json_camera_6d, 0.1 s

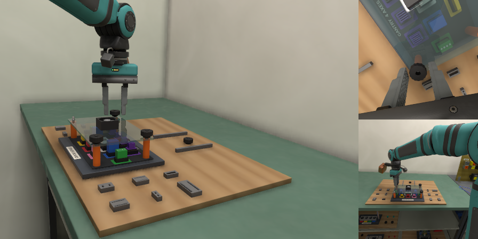R -170 -25 778, -5 97 23, -97 1 -24, 33. Camera 256, 5 -97 -23
{"arm": {"position": [-0.170, -0.025, 0.778], "rotation": [0.239, 0.238, -0.942, -0.970, 0.007, -0.244], "gripper": 0.033}}

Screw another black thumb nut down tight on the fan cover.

{"arm": {"position": [-0.169, -0.024, 0.778], "rotation": [0.752, 0.192, -0.631, -0.658, 0.141, -0.740], "gripper": 0.033}}
